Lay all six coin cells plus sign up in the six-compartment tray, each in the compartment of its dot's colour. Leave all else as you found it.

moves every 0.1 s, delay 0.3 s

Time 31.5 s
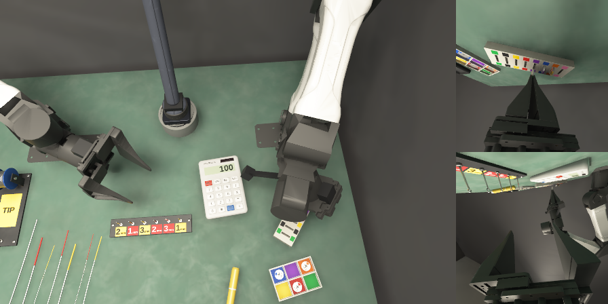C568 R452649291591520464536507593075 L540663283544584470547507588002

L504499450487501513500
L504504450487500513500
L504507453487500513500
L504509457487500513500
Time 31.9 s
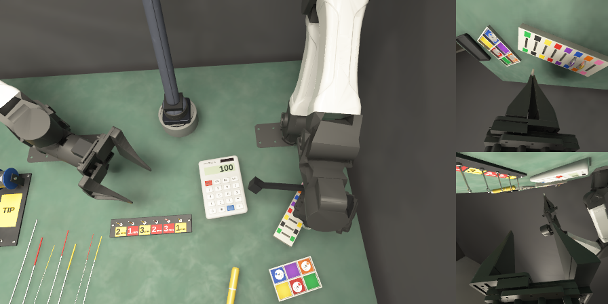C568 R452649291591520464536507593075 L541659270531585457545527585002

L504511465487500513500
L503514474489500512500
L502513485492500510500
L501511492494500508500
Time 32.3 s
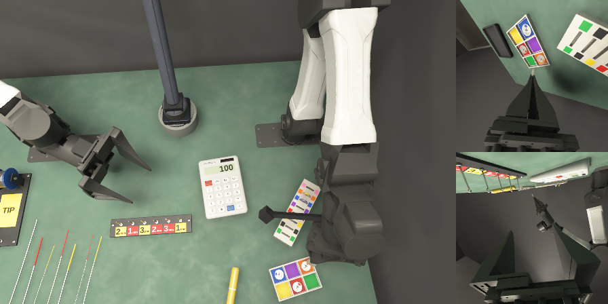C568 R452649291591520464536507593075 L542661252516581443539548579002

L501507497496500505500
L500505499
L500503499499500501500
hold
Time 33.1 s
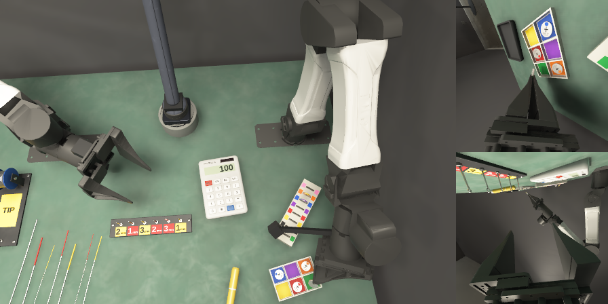C568 R452649291591520464536508593075 L543666244504573432531564570002

L501510502500499501500
L501511501
L501511500499500501500
L500510499
L500508500
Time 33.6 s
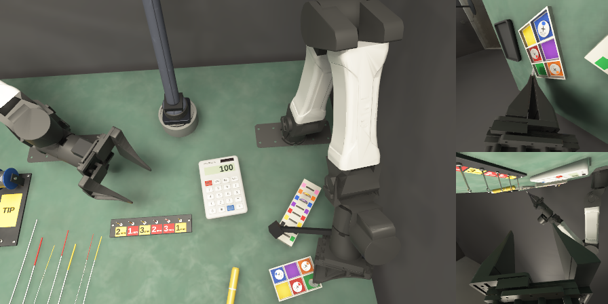C568 R452649291591520464536508593075 L544668244504573432530564571002

L501506500500500500511
hold
hold
hold
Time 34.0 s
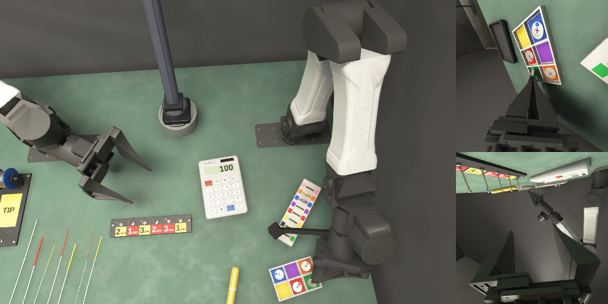C568 R452649291591520464536508593075 L544671244504573431530565570002

L500502501
hold
hold
L502500503
L503497506501500500500
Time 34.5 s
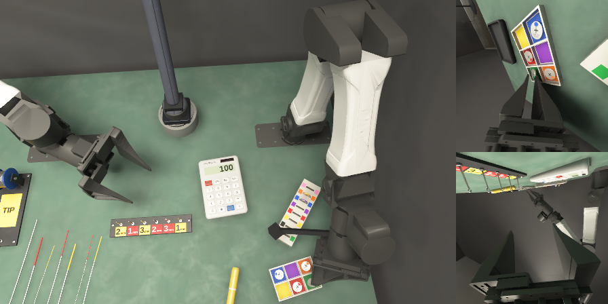C568 R452649291591520464536508593075 L544672244504572431530565570013

L504492509503500497500
L504487512506500494500
L505482517509500491500
L503478524511500488500
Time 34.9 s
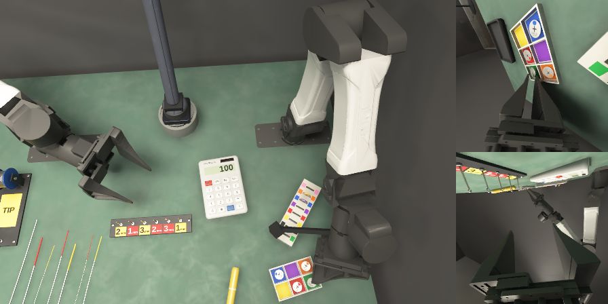C568 R452649291591520464536508593075 L544671245504573432530564571013

L500479534512501487500
L498482543512501487500
L497487550512501487500
L496490553513500486500
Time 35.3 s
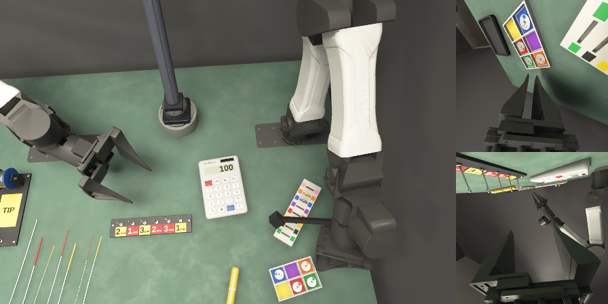C568 R452649291591520464536508593075 L546665253514580442537551578013

L495495552513500486500
L495501549513500486500
L496505540512500487500
L498507531512500488500
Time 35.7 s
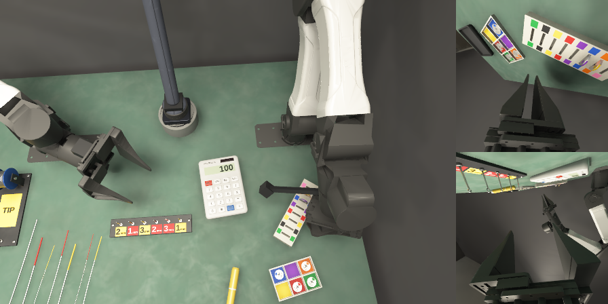C568 R452649291591520464536507593075 L544660271528585455544531584013

L499507520510500490500
L500507512507500492500
L500505505504500494500
L500503502
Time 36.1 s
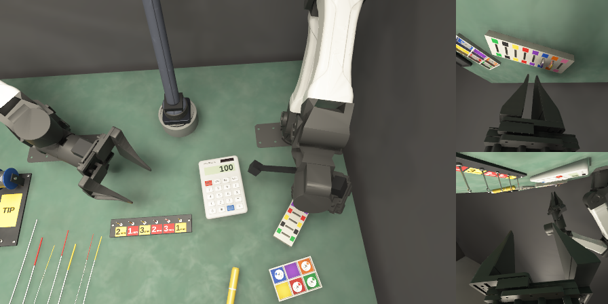C568 R452649291591520464536508593075 L543662285541585468548509587013

hold
hold
hold
L500503501501500499500
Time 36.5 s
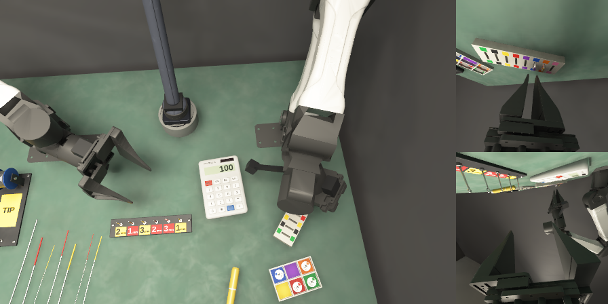C568 R452649291591520464536508593075 L543664287546584472548502588013

L500506501
L501509502
L501510501
L500510501
L500509500
L500507500
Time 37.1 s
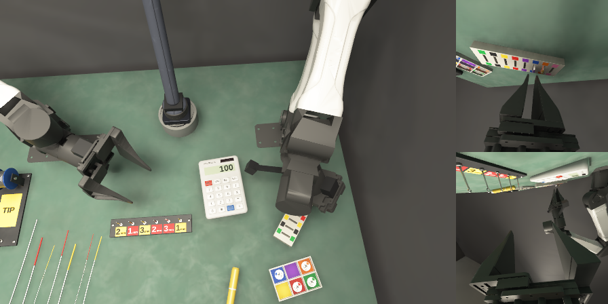C568 R452649291591520464536508593075 L543665287547584473548501588013

L500505500
hold
hold
hold
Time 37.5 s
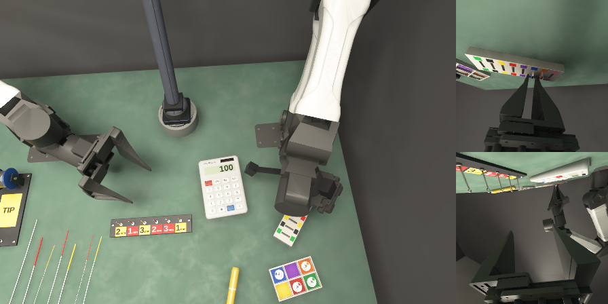C568 R452649291591520464536508593075 L543669287547584473548501588013

L501501500500500499487
hold
hold
L500501500500500500500
hold
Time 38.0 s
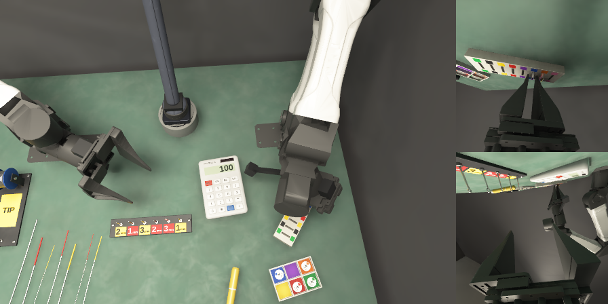C568 R452649291591520464536508593075 L543669287547584473548501588009

hold
L499496500
L500492500
L500486500502504498500
L499482498503508496500
L499480494505512494500
L497482490507515492500
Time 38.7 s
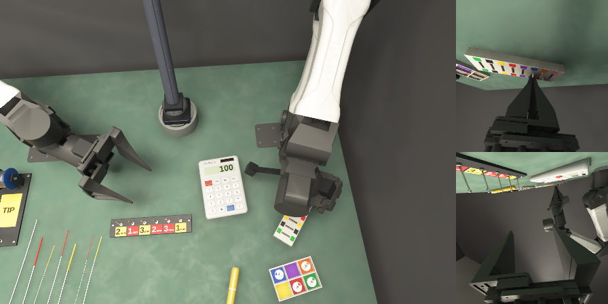C568 R452649291591520464536508593075 L543668288547584474548501588002

L495486484508517491500
L494489480508517490500
L494492477507517490500
L493495475507517491500
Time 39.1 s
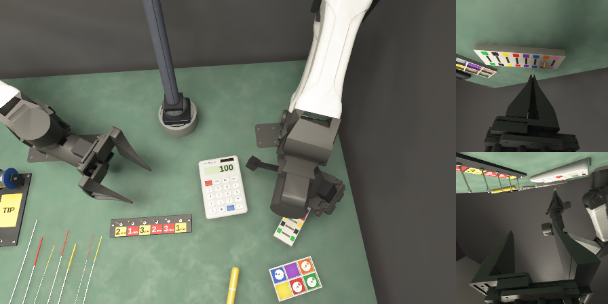C568 R452649291591520464536508593075 L542662286549583472559492580002

L493497474508518491500
L492499473508518491500
L492500473507518491500
L492502474507517491500
